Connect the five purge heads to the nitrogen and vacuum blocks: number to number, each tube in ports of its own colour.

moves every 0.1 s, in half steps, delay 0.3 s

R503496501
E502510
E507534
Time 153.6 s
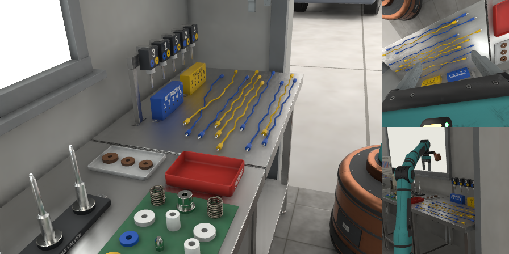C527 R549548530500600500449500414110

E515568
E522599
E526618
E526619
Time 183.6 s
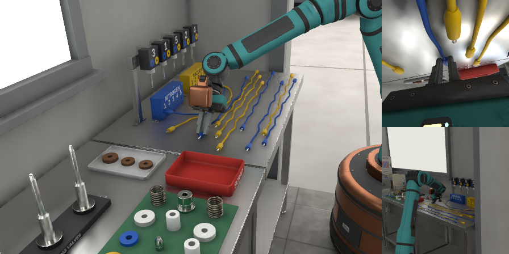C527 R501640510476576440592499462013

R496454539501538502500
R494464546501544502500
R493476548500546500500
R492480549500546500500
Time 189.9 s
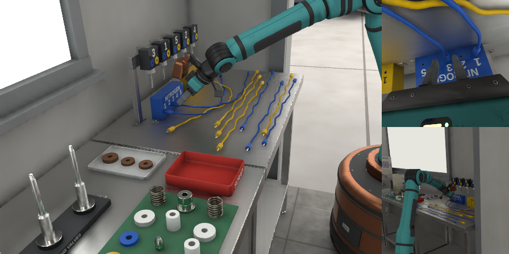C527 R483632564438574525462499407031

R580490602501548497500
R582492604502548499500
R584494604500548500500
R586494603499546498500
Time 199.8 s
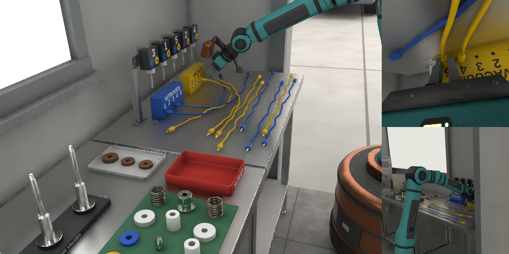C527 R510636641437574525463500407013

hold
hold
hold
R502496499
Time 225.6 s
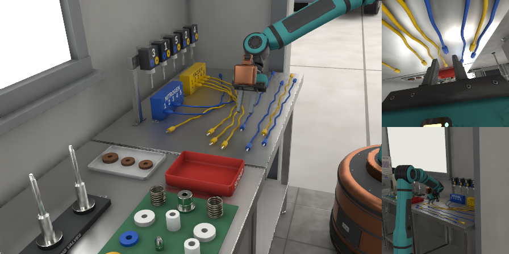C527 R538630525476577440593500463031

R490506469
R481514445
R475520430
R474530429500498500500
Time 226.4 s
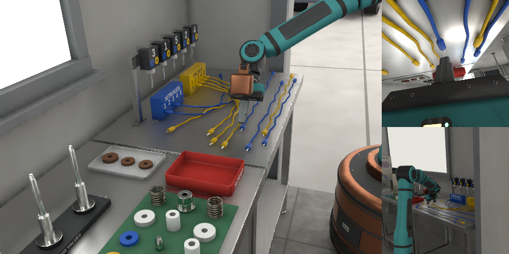C527 R533634514477577440593500464000

R504506499498500501523
hold
R503498501
hold
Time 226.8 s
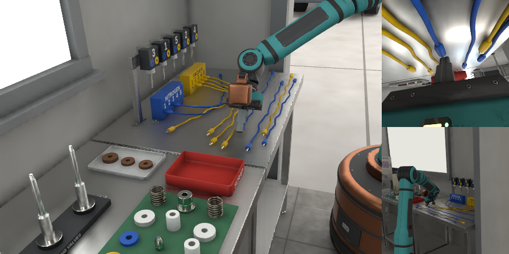C527 R532640509477577440593500464000

R503498503
R506496510
R510496522
R515496533
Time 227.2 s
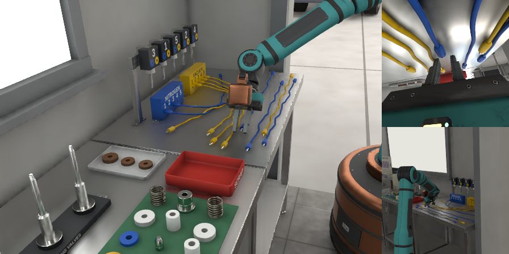C527 R532640509477576440593500464023

R517498538
R516498541
R517498538
R514500531
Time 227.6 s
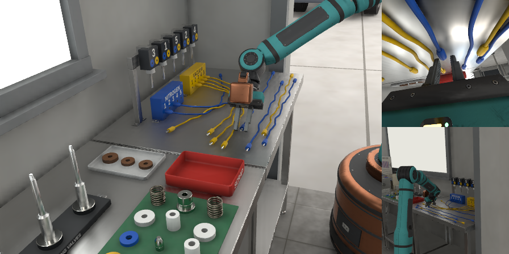C527 R533640513477576440593500464023

R511502524
hold
hold
hold
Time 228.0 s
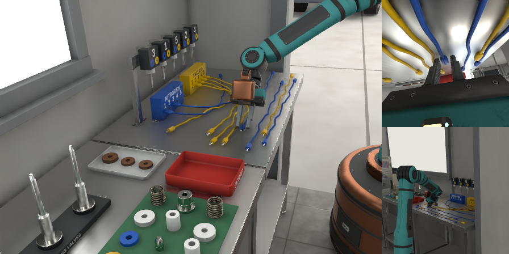C527 R536640519477576439593500464023

R503500501502500499477
hold
R503500501
hold
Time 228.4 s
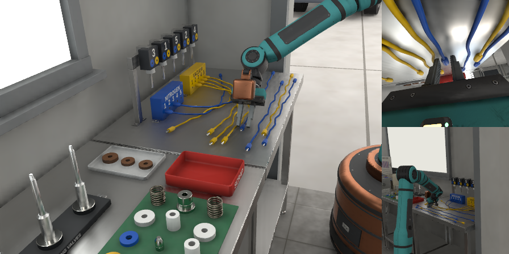C527 R536640520477576439593500464023

hold
hold
R501482502
R498464505500504500500
R489448517500516500500
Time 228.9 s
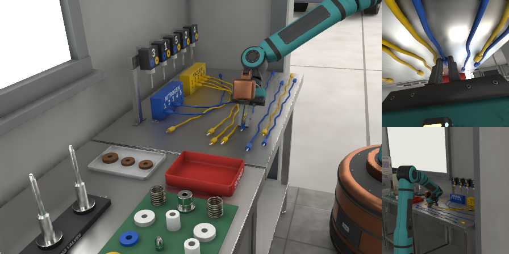C527 R536640520477576440593500464013

R480446531500528500500
R470456543500540500500
R464466550500544500500
R463476554500548500500
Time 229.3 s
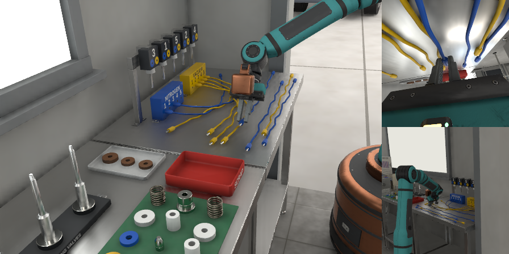C527 R535636521476577440592500462013

R463480557501548502500
R464482556501548502500
R463486555501548502500
R464490555501548501500
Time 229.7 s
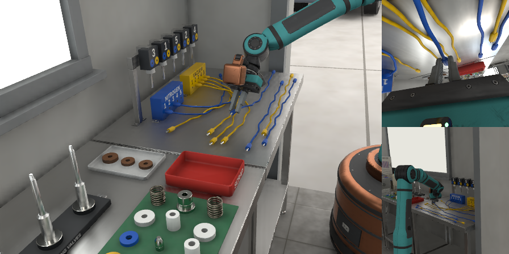C527 R528630530461577449578499438013

R465494555502548501500
R467494558500548503500
R468496558499548502500
R466496557500548500500
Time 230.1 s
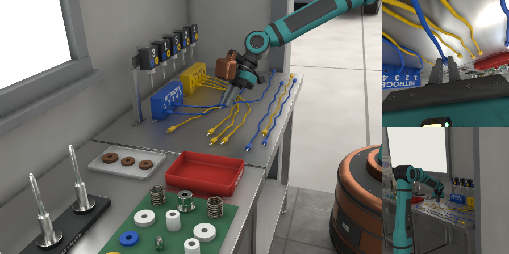C527 R522628540448577463557499418013

R467496557502548501500
R467498558502548501500
R468500557502548501500
R469504559500548500500
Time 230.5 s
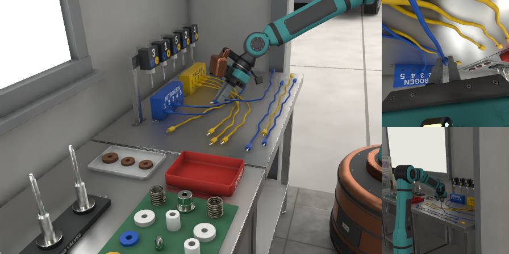C527 R516628550440577479532499405013

R469508558502548500500
R469510558502548502500
R470512558502548502500
R470514560500548502500
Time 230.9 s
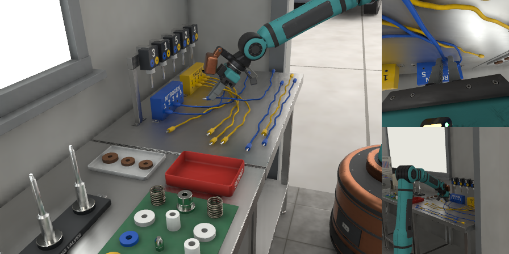C527 R510629560436577497504499400013

R464518559500546500500
R452520555500536500500
R442524545502524499500
R446518533
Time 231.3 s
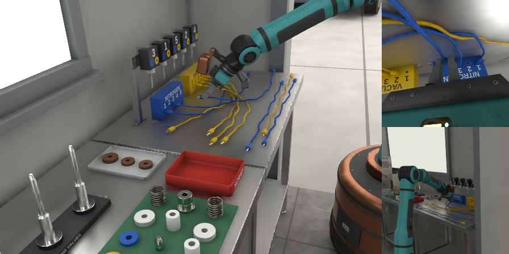C527 R505631568437576513480499402013

R460510524
R479498513
hold
hold
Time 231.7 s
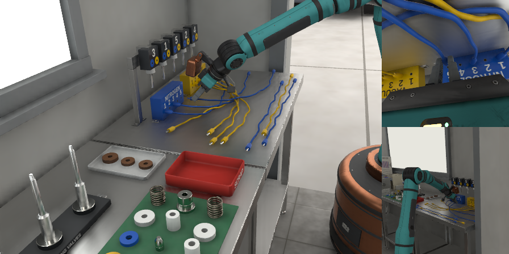C527 R496635576440577523463500407013

hold
R502498499
hold
hold
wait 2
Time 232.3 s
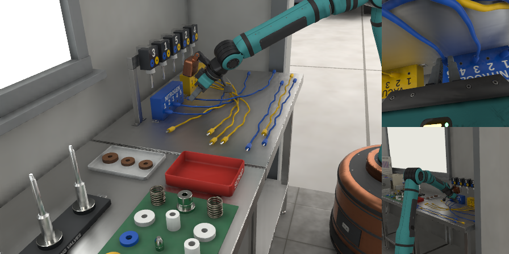C527 R493636578440576524463500407013

hold
R496496501501500504500
R491498504503500507500
R485498506
R484498509
R484496509
R482496509499500503500
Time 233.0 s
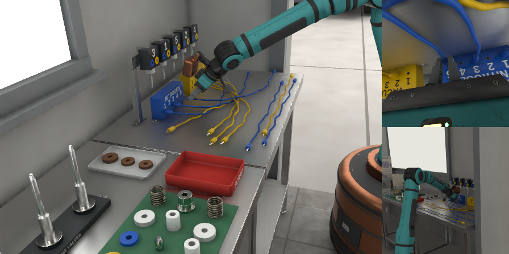C527 R492636578439575524463500407013

R478498511500500506500
R475498512503500507500
R471498514503500507500
R469498514503500507500
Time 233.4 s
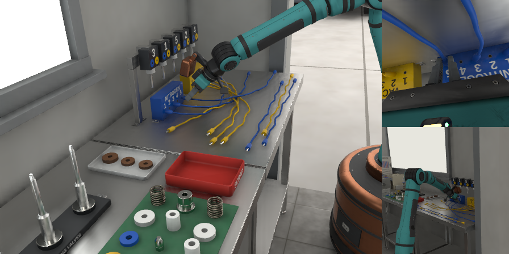C527 R489636579438574525463500407013

R471498514
hold
R489498504501498502500
R500498500499498498500
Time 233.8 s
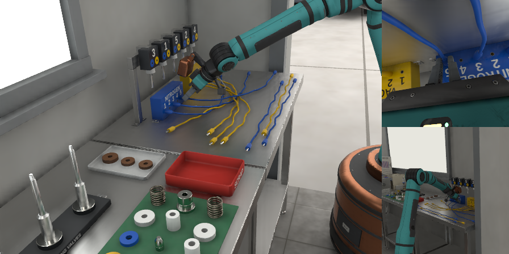C527 R487636580437573525463500407013

R506496498
R508498499
hold
hold
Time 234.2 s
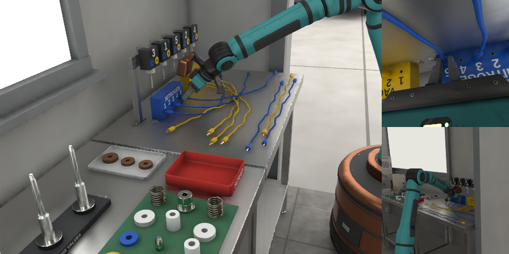C527 R486636580438574525463500407013

hold
R504496500500500500500
hold
hold
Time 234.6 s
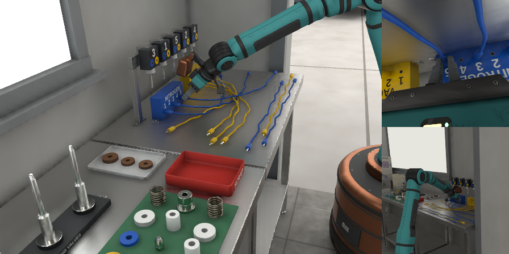C527 R486636580437574525464500407013

hold
R504496499500500500511
hold
hold
hold
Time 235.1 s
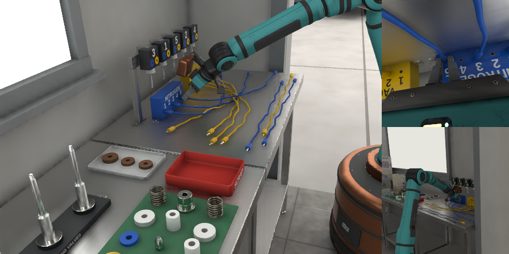C527 R486636580437573525464500407013

R508490499
R517480495499502498500
R532464483499498498507
R548450464499490498500
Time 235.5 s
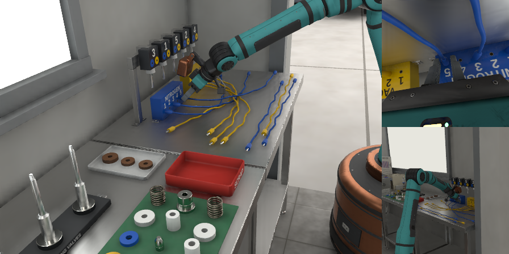C527 R486636580437574525464500407024

R558448445500478500500
R557460430498466501500
R552478421500460500500
R545488417499456498500
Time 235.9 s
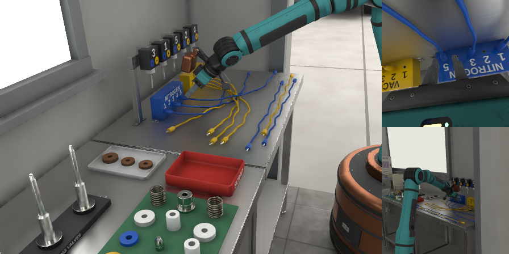C527 R492630576437574523466500406031

R545492413500454498500
R546492412498454498500
R546494414498454498500
R545494414498454500500
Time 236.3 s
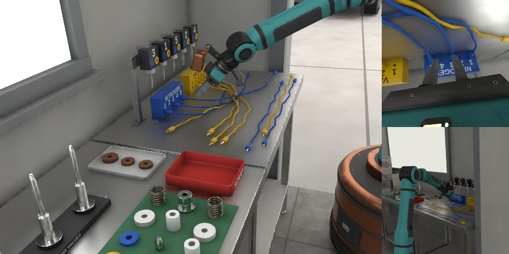C527 R499627565434574510486500401031

R547496413498452500500
R547498413500452500500
R550498414500452498500
R550500414501454498500
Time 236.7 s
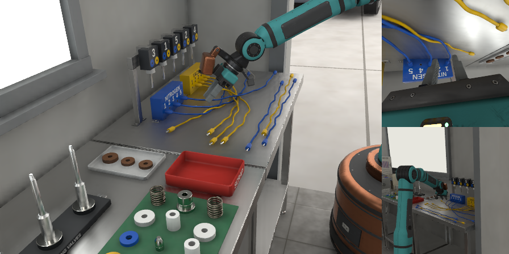C527 R508626548435575489516500401031

R549500413499454497500
R550500413498454499500
R550500415498452499500
R551502414498452499500
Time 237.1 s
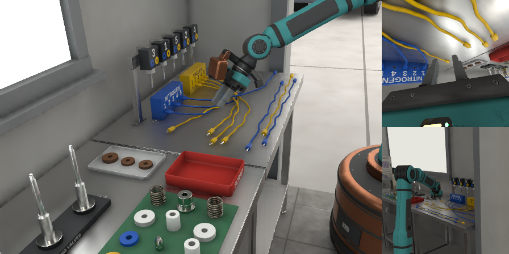C527 R516626533440575473542501409031

R552504414500452497500
R552506416500454497500
R552506417500454497500
R552508418499454499500
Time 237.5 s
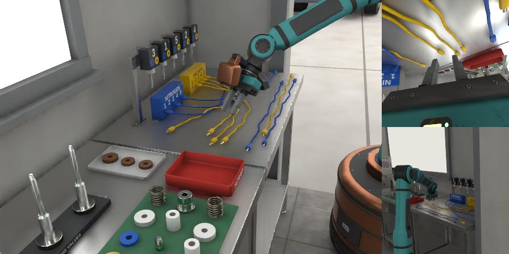C527 R524627518451576457566500425031

R549508421500456500500
R545508429500460500500
R537506442499468498500
R526502461499476498500
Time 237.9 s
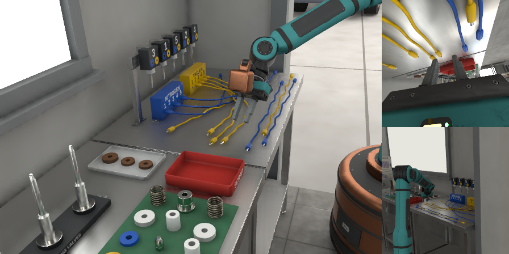C527 R533628504464576446583500445031

R519500475499484498500
hold
hold
hold
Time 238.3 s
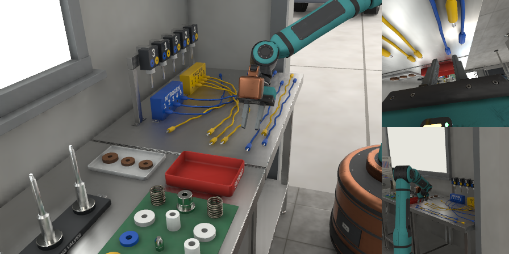C527 R538630494475576441592500461031

hold
hold
hold
R501496502
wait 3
